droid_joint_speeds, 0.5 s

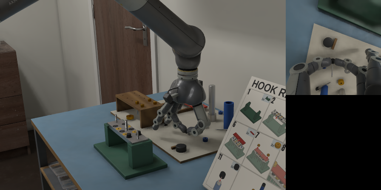R joints 30 57 14 77 -28 57 -131, 672 -224 47, -1 4 -100, -21 98 4, 7, tips 0 -17 157, 30 104 172, 0 12 159, -30 106 171. Torso joints 773. Base. Camera -24 -1138 540, 49 82 -31, 85 -53 -5

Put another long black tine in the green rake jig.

[0.10, -0.56, 0.07, 0.65, 0.07, -0.10, 0.06, 1.00, 0.000, 0.000, 0.000, 0.000, 0.000, 0.000, 0.000, 0.000, 0.000, 0.000, 0.000, 0.000, 0.000, 0.000, 0.000, 0.000]
